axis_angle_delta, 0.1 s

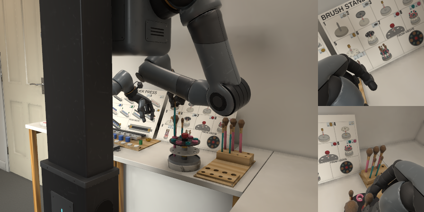R 370 16 1071, 22 36 -91, 73 -67 -9, 0, tips 16 38 123, 24 57 125, 6 45 63, -14 42 57. L 417 209 976, 0 -26 -97, -99 -10 2, 20, tips 17 -21 123, 26 -71 124, 6 -44 75, -13 -40 67. Base. Camera -528 -605 1250, 77 61 -17, 62 -78 1

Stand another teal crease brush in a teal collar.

right position: 0.0 -0.1 -0.3; rotation: 0.22 0.98 0.00 1.1; gripper: 0.0; thumb: 0.2 0.7 -0.2; index: -0.1 -0.7 -0.2; middle: 0.0 0.0 0.0; ring: 0.0 0.0 0.0
left position: 0.0 0.0 0.0; rotation: -0.99 0.13 0.02 0.1; thumb: 0.0 0.1 0.0; index: 0.0 0.1 0.0; middle: 0.0 0.0 -0.1; ring: 0.0 0.0 0.0
base: 0.0 0.0 0.0
